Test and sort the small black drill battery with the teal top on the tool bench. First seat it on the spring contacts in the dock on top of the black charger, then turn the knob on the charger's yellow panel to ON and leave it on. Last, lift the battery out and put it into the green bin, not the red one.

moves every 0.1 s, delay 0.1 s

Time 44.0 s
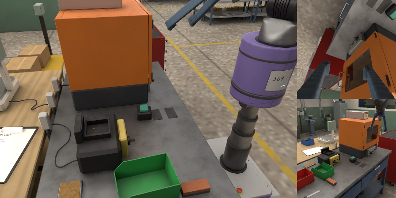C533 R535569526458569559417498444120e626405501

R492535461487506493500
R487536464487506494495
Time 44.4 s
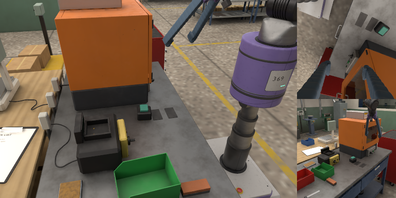C533 R532584509471581551412498453115e615409494

R474536472487507495500
R472535474488507496500
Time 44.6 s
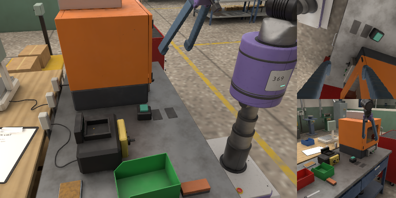C533 R525594501479588543409498460112e602415491

R470535476488507496500
R470536477487507497495
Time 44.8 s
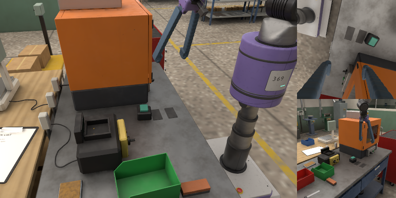C533 R520600497483591539407499464112e597417490

R470536478488507498500
R470536478489506499500
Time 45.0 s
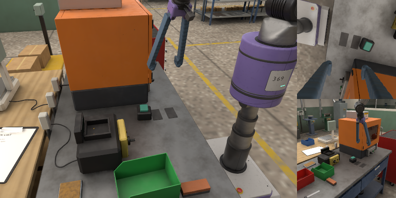C533 R514608492489594532405499470107e588422489

R470536477489506499500
R471536478490506499496
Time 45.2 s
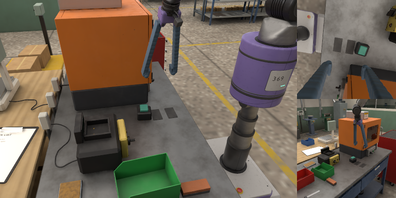C533 R507616487492596526403499475107e579428489

R472537481490506499500
R474538483490506499500
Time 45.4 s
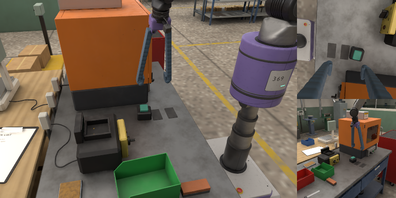C533 R501624482495598520402499480103e571435488

R478536489490506499500
R483531496491506499500
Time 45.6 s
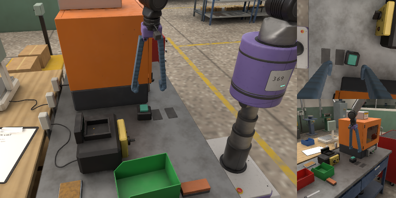C533 R495633479498599514401500485103e563441489

R489522500492505500500
R493513502494503500500
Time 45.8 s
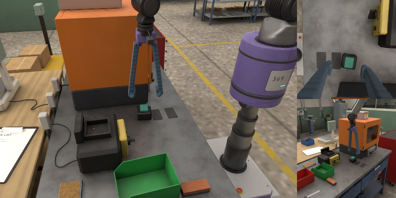C533 R492639478500600508401501489103e556447491

R498506502496502500500
R499502501
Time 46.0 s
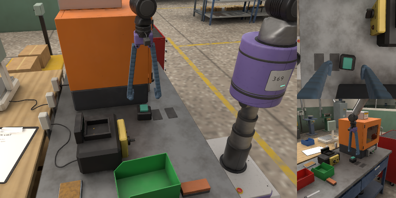C533 R491641479500600505400501491103e554449493

hold
hold
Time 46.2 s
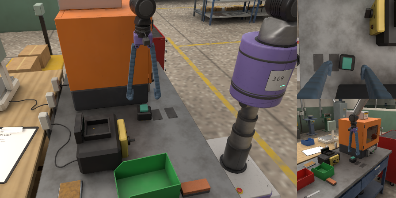C533 R490642479500600504400500492103e553450495

hold
hold
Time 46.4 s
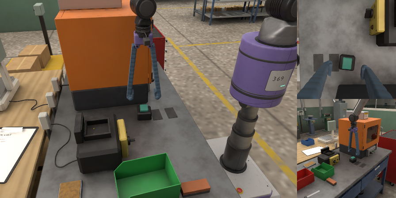C533 R490642479500600504400500492103e553450495

hold
R501498500
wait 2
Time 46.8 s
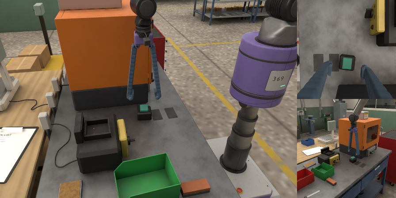C533 R491642479500600504400500492103e553449494

hold
R500509499500500500496
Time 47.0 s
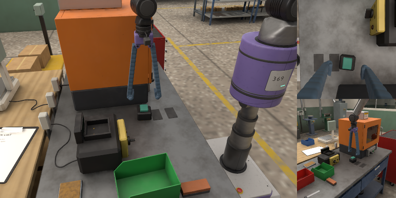C533 R491642479500600504400500492103e553449494

R500519498500500500493
R499528497
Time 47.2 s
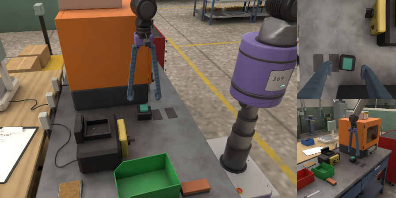C533 R491644479500600504400500492099e553450494

R499529497
R501526498
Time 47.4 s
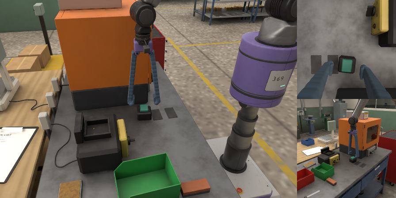C533 R491651478500600504400501492096e549454493

R500521498500499501500
R500515499
